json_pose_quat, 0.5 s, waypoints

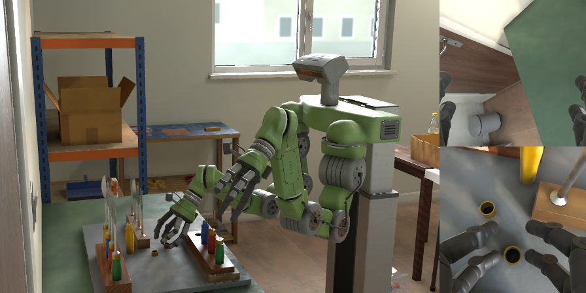R 606 -2 46, 63 19 -76, 29 -96 0, 28, tips 18 -22 146, 18 22 146, -18 21 146, -18 -22 146. L 543 469 321, 66 33 -68, -29 -72 -63, 126, tips 18 74 147, 18 -74 147, -18 -74 147, -18 74 147. Base. Camera 922 1658 745, -28 -93 -22, -96 29 1
{"right": {"position": [0.606, -0.002, 0.046], "rotation": [0.051, -0.927, -0.137, -0.346], "gripper": 0.028, "thumb": [0.018, -0.022, 0.146], "index": [0.018, 0.022, 0.146], "middle": [-0.018, 0.021, 0.146], "ring": [-0.018, -0.022, 0.146]}, "left": {"position": [0.543, 0.469, 0.321], "rotation": [0.271, -0.880, 0.254, -0.295], "gripper": 0.126, "thumb": [0.018, 0.074, 0.147], "index": [0.018, -0.074, 0.147], "middle": [-0.018, -0.074, 0.147], "ring": [-0.018, 0.074, 0.147]}, "base": [0.000, 0.000, 0.000]}

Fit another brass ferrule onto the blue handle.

{"right": {"gripper": 0.015, "thumb": [0.018, -0.014, 0.145], "index": [0.018, 0.013, 0.145], "middle": [-0.018, 0.013, 0.145], "ring": [-0.018, -0.013, 0.145]}}
